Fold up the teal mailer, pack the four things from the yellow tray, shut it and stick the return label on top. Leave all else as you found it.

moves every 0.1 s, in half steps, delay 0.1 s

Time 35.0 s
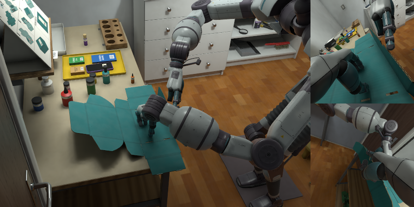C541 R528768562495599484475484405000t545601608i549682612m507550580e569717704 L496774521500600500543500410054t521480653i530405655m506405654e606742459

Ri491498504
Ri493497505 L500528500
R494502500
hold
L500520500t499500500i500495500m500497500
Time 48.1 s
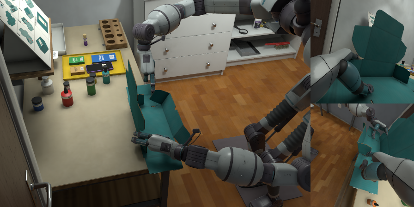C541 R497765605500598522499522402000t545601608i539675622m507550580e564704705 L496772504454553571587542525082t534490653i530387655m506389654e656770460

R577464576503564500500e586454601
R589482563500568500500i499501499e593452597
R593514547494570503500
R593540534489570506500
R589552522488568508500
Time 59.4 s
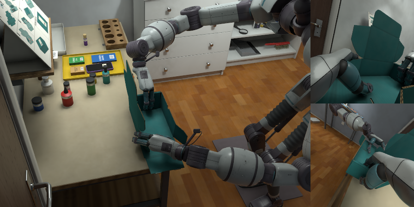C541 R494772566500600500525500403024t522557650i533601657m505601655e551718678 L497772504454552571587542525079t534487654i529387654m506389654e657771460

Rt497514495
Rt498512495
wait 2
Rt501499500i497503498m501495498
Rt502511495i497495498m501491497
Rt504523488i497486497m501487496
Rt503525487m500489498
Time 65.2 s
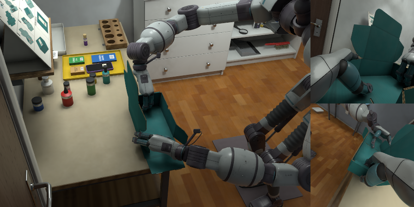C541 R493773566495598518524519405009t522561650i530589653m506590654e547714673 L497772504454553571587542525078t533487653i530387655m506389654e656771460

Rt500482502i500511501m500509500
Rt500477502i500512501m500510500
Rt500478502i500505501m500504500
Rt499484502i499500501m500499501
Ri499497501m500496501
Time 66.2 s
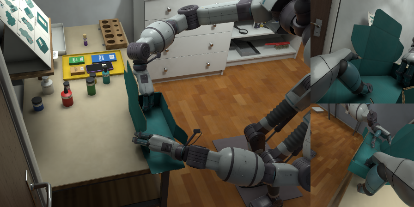C541 R493773566495598518524519405045t521531653i530596655m506595654e547714673 L497772504454553572587542525078t533487653i530387655m506389654e656771460

Ri500497500m500497500
Ri500497500m500497500
Ri500497500
Ri500497500m500498500
Ri500497500m500498500
Ri500497500
Rm500498500
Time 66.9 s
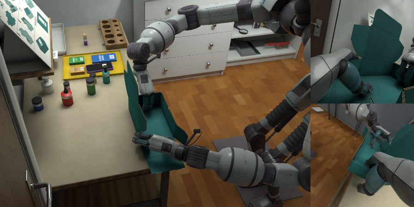C541 R493773566495598518524519405041t521530653i530590655m506591655e547714673 L497772504454553572587542525078t533487653i530387655m506389654e656771460

Rm500498500
hold
Rm500498499
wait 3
R499500499496500499500i500498499
R500498494489500498500
R500496492484500496500i500499500
R500494492484500496500
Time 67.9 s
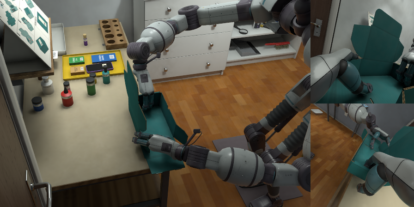C541 R493772565496599513524514404038t521530653i530587654m506589654e548715674 L497772504454553572587542525078t533487653i530387655m506389654e656771460

R498494490483500495500e507506510
R498496490483498495500i500499500m500499500
R497498494487500496500i500498500m500498500
hold
hold
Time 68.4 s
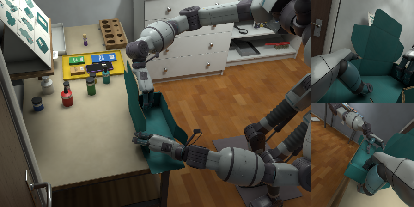C541 R494771563500600500525500403037t521530653i530587655m506587654e550717676 L497772504454553572587542525078t533487653i530387655m506389654e656770460

R499502499
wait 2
R493470499499498499500
R489436498499496499500
R486420501500496500500
R489430509501496499500
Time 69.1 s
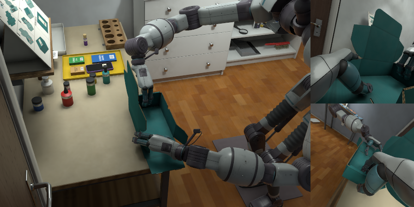C541 R492762562500600499526499404036t521530653i530586655m506587654e548714675 L497772504454553572587542525078t533487653i530387655m506389654e656770460

R483446525e492470512
R480468536500498500500e499476518
R486496527
R492514512
R497528503
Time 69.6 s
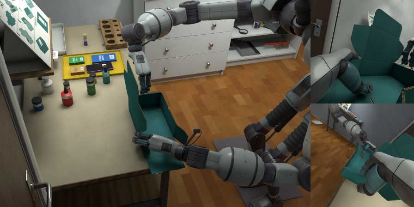C541 R489752568499600499528500404036t521530653i530586655m506587654e548709678 L497772504454553571587542525078t532487653i529387655m506389654e656770460

R496526502
R496518502
hold
hold
R496526504
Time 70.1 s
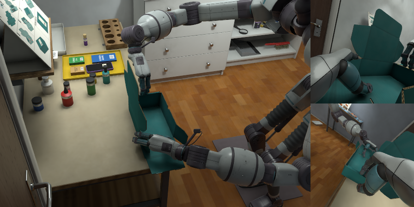C541 R489754568500600498528498404036t521530653i530585654m506587654e548711678 L497772504454553571587542525078t532487653i529387655m506389654e656771460

R496534504i500501501
R496542507i500502501
R495550509
hold
hold
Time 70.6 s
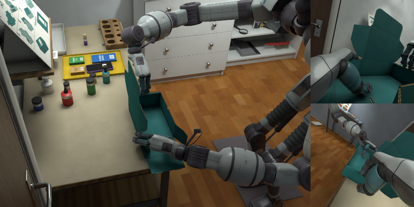C541 R489755568500600496528496404036t521530653i530586654m506587654e549712678 L498772504454553571587543525077t532486654i529387655m506389654e656771460

R495548506m500500501
Ri500502502
R495544506t500497500i500505502m500503501
R496528504t500493500i501510502m500508501
R497510500t500491500i501515502m500512501
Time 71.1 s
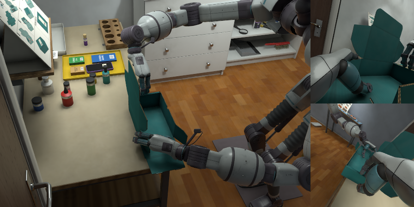C541 R489755568501600496528496404038t521529653i530586654m506587654e549712678 L498772504454553571587543525077t532486654i529387655m506389654e656771460

R499492486509502502500i501515501m500511500
R501476466506504503500i500514501m500506500e484480482
R503466443503508503500i500500499m500499500e478478471
R505472426501512501500i499495499m500497500e477486460
R506496416500516500500i500494499
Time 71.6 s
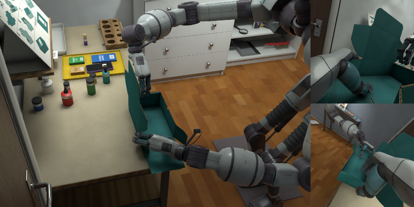C541 R490750560500600500524500403058t521521653i530600655m506597655e546709675 L497772504454553571587542525078t533487653i530387655m506389654e656771460

R505520421500518500500
R506552437500516500500
R503574459500512500500
R498594482e511538488
R495598493e514536494
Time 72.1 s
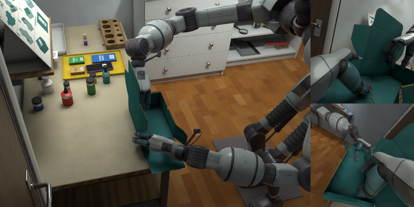C541 R492760544500600500511500401055t521520653i530596654m506596655e544713664 L497772504454553571587542525078t533487653i530387655m506389654e656771460

R496576502
R499546501 L499516504
R500530500 L499502499496500499500
R497526500 L498488490495500493500
R497528500 L497476473496498478500
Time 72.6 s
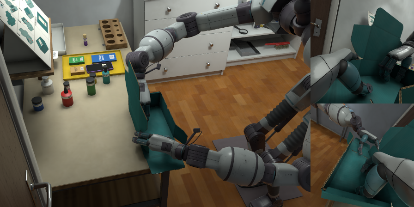C541 R491774544500600500511500401055t521521653i530596654m506596655e546720663 L497772504455554571588541524080t530489654i530388655m506389654e656770459

R499528501 L498474458494496459500t494506500i500498500m500497500
R500524503 L495474446492492444500t498503500i500498500
R500526503 L494480445490492437500t499502500i500498500m500497500
L494490459494494456500
Rt500500501i499500501 L495498482495498482500
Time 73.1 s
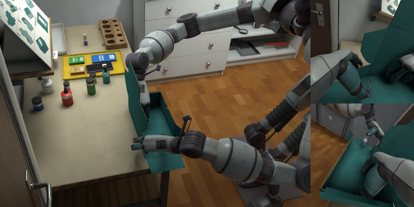C541 R491775544500600500511500401054t521520653i530595654m506595654e546721662 L498765492479572566596502528091t521498653i530386655m506386654e644758448

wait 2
Ri500501500 L497502500
Rt501500500
L496504499t500497500i500502500m500504500
Ri500501500 Lt500493500i500506500m500507500
L493506499t500490500i500509500m500510500
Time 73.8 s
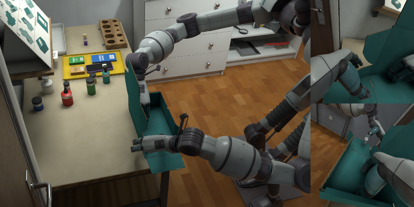C541 R491775544500600500511500401054t521521653i530595654m506595654e546721662 L498766491481573565596500528089t521497653i530387655m506388654e644757448

L493508499t500489500i500511500m500511500
L493508499t500489500i500511500m500511500
Ri500501501 L493508499503498500500t500490500i500511500m500511500
Rt501500500 L493508499t500492500i500505500m500505500
L494508497t500498500i500505500m500504500
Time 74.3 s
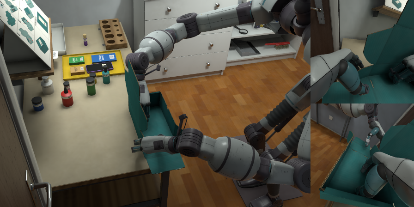C541 R491775544500600500511500401054t521521653i530595655m506595654e546721662 L497767491480573566596500529057t522481653i530403655m506404654e643758448

R500526503i500502500 L509506505t500498500
L533506520501500501500
L548504533504496501500t500491499i500507499m500504499
L547504543507492501500t500498500i500501500m499500500
L535504557509488502500
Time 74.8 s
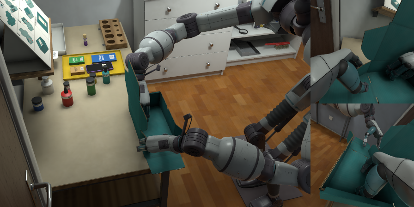C541 R491775544500600500511500401054t521521653i530595654m506595654e546721662 L504767496478571567595500531048t522475653i530406655m506408654e652761449

L520506567509482502500m500498501
Ri499502501 L502506572507476501500t500502500
L482504573504470501500i501502499
Rt502500501 L462502568501464501500
Ri500503501 L447502563500458500500
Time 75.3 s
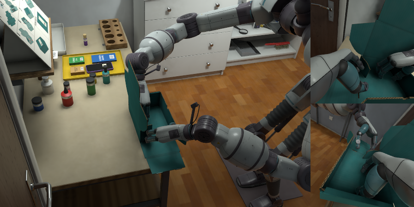C541 R491775544500600500511500401054t521521653i530595655m506595655e546721662 L506767512462567564586500551050t521477653i530408654m506406655e653775469

L451502547500464500500
Ri500503500 L471502525
L500504494499504499500i500498501
L526506469499522499500
L539504452500534500500
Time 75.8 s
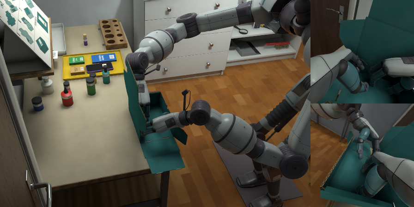C541 R491775544500600500511500401054t521522653i530596655m506595655e546721662 L500767519453567558578500563050t521477653i530408654m506406655e650779477

Rt502498500 L543504444500536500500
L540502436499532499500
L535502426496526496500
L532502415491522495500
L530504408486520492500
